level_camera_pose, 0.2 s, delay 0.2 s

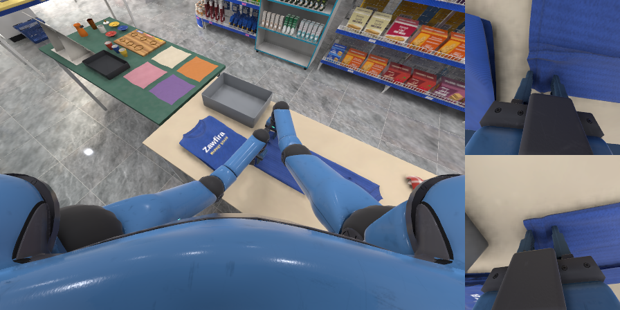R 240 793 563, 0 100 1, 83 0 -56, 39. L 127 794 394, 0 100 1, 83 0 -55, 39. Base. Head 0 62. Camera 811, 0 88 47, 100 0 0
R560698391500600501583500444039 L532698349500600501583500445039 B500500500 E500500

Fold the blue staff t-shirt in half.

R561699390500600500583500444033 L532699348500600500583500445033
